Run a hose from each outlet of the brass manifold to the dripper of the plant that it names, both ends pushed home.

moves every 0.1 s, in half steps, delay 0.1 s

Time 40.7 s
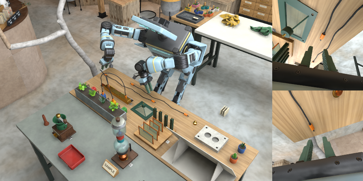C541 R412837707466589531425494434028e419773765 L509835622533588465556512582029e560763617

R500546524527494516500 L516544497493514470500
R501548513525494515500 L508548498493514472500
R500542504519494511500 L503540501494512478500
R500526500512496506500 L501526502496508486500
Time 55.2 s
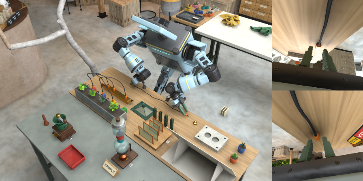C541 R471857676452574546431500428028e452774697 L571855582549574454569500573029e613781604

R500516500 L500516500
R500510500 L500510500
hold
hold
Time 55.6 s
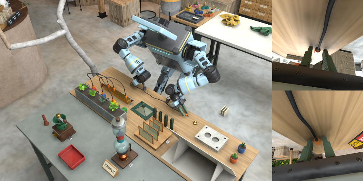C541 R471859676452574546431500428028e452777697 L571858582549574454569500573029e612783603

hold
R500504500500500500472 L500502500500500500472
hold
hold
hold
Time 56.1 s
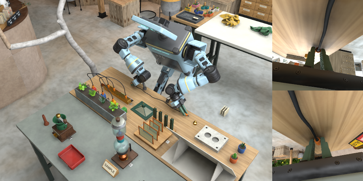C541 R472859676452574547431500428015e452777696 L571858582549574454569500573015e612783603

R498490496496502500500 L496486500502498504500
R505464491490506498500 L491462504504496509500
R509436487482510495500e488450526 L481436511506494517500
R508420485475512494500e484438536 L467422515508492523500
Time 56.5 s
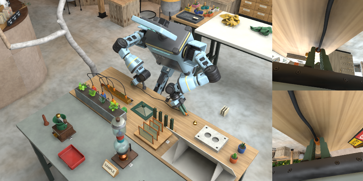C541 R472858675453575546430499429014e451775698 L570856582548575455568500573014e614781604

R500420482472514493500e479440545 L450422515512490525500e503462507
R491428480470516492500 L431430513513488527500
R483436477467518491500 L417438511514488529500
R478440477467518491500 L412444510515488531500
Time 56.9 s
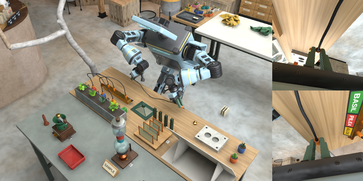C541 R472840671461586533422489438014e447762707 L560839586535587465562507578014e615774605

R479442479467518491500 L410446511513488532500
R479442479467518491500 L408446510513488532500
R478442477465518492500 L408444510513488532500e463480502
R478442477465518492500e470492554 L409446510513488532500e464480504
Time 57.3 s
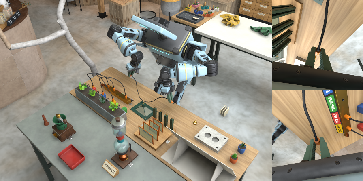C541 R468827666471594515414481453014e440756718 L540826588516596476552512584014e608770605

R481444478466518489500e468504550 L409446510513488532500e464484504
R479448479467518491500e469508546 L408450512515490533500e461490503
R478462477465518492500e468520540 L407462513514490533500
R480486476465518492500e468530535 L407484513513488532500
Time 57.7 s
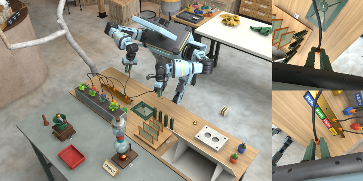C541 R464817662478597497408478469014e434755729 L523816590498599485543514589014e599767606

R481510478467518491500 L405506514513488532500
R483526477467518491500 L403520515513488532500
R484538476465518492500 L404528517514488533500
R484540476464516490500 L402532517514488533500
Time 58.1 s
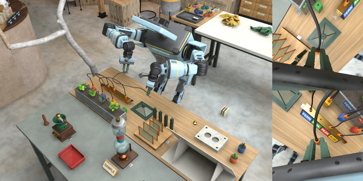C541 R459816656482595473403478490014e428762736 L500814593473596494530514594014e591770605

R484540476464516490500 L404532517514488533500e461534496
R483542479467518491500 L404532517513488532500e464536499
R485546478467518491500 L416536515513490532500e472540498
R488550479465518492500 L434546511514490533500e488546493
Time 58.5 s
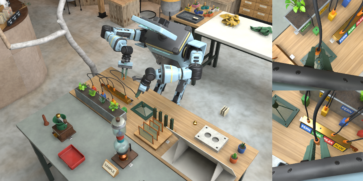C541 R456825652483586452401485508014e423770742 L479820596451587500518510598014e582778604

R491554482465518492500 L454552506514488533500
R493560486467516491500 L473560504512488530500
R494552487472514493500e490556507 L486554502510490526500e514530493
R498538492480510496500e496540500 L494542501509494518500e515538495
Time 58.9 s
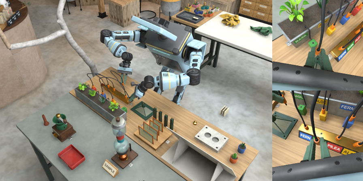C541 R454836648481573435403495523014e419783744 L468831598432574503508504600014e582788603

R500520496488506497500e498524501 L496522502505496511500
R499510498
hold
hold
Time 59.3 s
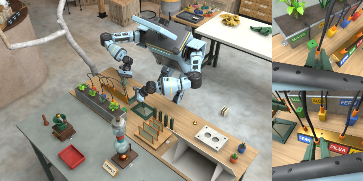C541 R454842647479567429404500528014e418789745 L467837598426567503504500600014e584793602

R500500500
hold
hold
L500500500
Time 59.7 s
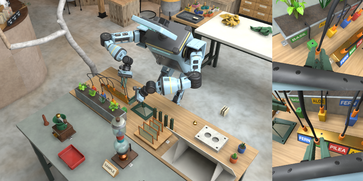C541 R453842647479567429404500528014e418789745 L467837598426567503504500600014e584793602

hold
hold
hold
hold
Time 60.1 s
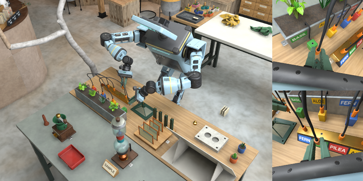C541 R453842647479567429404500528014e418789745 L467837598426567503504500600014e584793602

R488502484 L481502493501500502500
R475504465 L460504486
R470508461 L452506483
R473510466498500501500e505500482 L457506485
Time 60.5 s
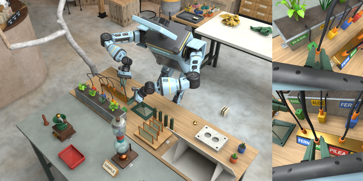C541 R452842644479567429404500528014e419789743 L465837597426567503504500600014e580794603

R483508477e503500488 L473504490
R492506488 L487506495
R498508496 L496506497499500503500
R499512498 L499510498
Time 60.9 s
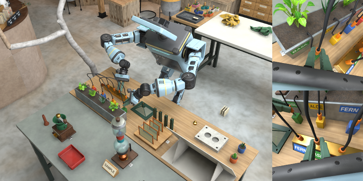C541 R447844638479567428404500528014e419790741 L457839594426567504504500600014e573797605

R500514500 L500514500500500500500
R501514502502500499500 L500514500
R501516502 L500516500499500498500
R501522502504500500500 L503520501500500496500
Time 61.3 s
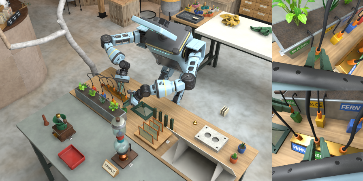C541 R447847638479567428404500528014e419791741 L457841594425566503504500600014e573798605

R501530502506500499500 L503530501
R499538503509500496500 L503540501501500493500
R500540504509500496500 L503544501502502490500
R500548504511500495500 L505552502501502488500
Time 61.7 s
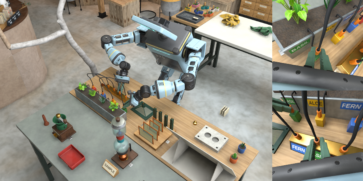C541 R447848638478567429404499528014e419793740 L457843594425566502504501600014e573799605

R500554504513500494500 L505558502502500486500
R500558504515500495500e503504488 L505560502
hold
R500546504 L504554500
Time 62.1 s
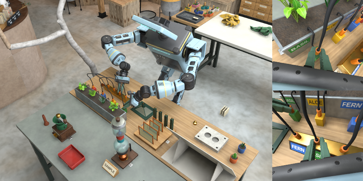C541 R447849638478566428404499528014e419793740 L457844594425566502504501600014e572800605

R500534504509502496500 L503538501502502490500
R499518503505500497500 L501520502502502495500
R500508500504500498500 L501508502503500496500
R500502500499500498500 L498498501502500499500
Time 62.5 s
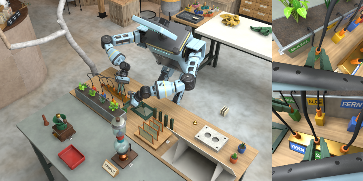C541 R447849638478566428404499528014e419793740 L457844594425566503504501600014e573800605

R500500500
L499496503
L499496503501500502500
R500500500500500500500
hold
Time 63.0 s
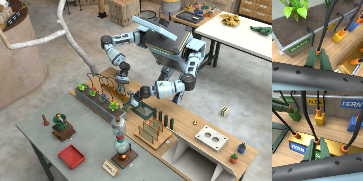C541 R447849638479566428404500528014e419793740 L457844594425566503504500600014e573800605

R500500500500500500514 L499496503501502502514
L500498500
L502502499500500500500
L503506496
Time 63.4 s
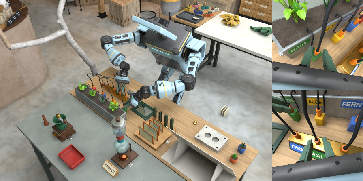C541 R447849638479566428404500528028e419793740 L457844594425566504505500600028e573800605

R501498502 L504500498
R506486517 L519486498
R510468535500500500532 L537468498500500500532
R514450549e494466538 L552450498e550466485
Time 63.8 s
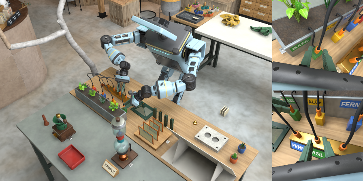C541 R448847640479566428404500528028e419793741 L459842593425566503504500600029e575799605

R518438556 L558440497e560458487
R518432558 L560432496e564462490
R517430554 L557430495
R515430550 L551428496
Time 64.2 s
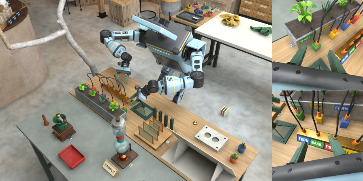C541 R451834652479566428404500528060e418785751 L472829593425566503504500600060e587792602

R512434545 L545434497
R509452533 L535452499
R508470521 L522470499
R504488509 L508486498
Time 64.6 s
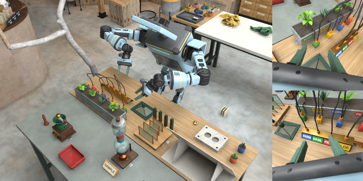C541 R453822660479566428404500528060e418779759 L480817593425566503504500600060e597786602

R501496502 L502496499
hold
hold
hold
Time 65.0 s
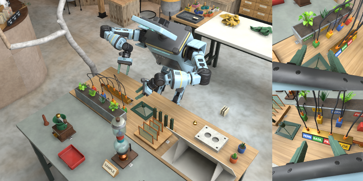C541 R454820661479566428404500528060e418779760 L481815592425566503505500600060e598786602

hold
hold
hold
hold
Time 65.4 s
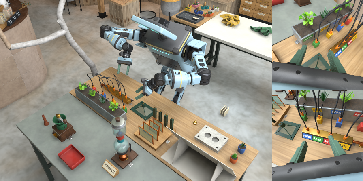C541 R454820661479566428404500528060e418779760 L481815592425566503505500600060e598786602

done
